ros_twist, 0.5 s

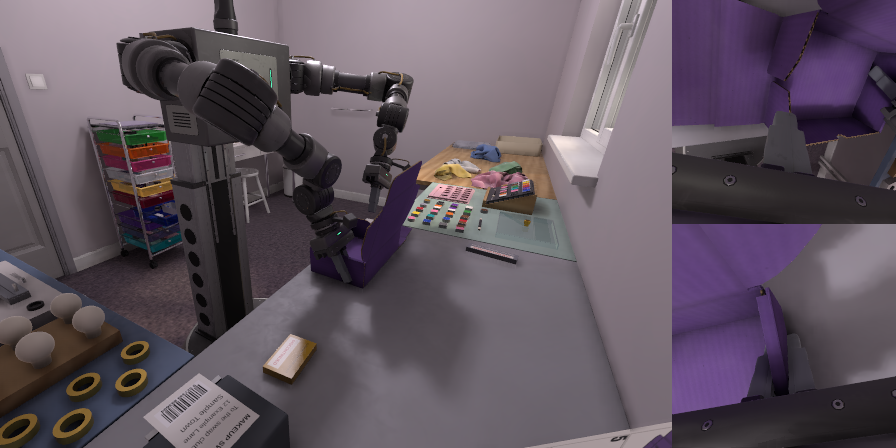R 532 -141 782, 46 3 -89, -1 -100 -4, 9. L 476 111 866, 6 -45 -89, -3 -89 45, 0. Base. Camera 834 -732 1197, -46 80 -39, 86 51 2

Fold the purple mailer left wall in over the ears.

right_twist: {linear: {x: 0.002, y: -0.006, z: 0.001}, angular: {x: 0.29, y: -0.01, z: 0.01}}
right_gripper: {position: 0.000}
left_twist: {linear: {x: 0.037, y: 0.254, z: -0.005}, angular: {x: -0.55, y: -0.16, z: -0.07}}
left_gripper: {position: 0.000}
cmd_vel: {linear: {x: 0.000, y: 0.000}, angular: {z: 0.000}}
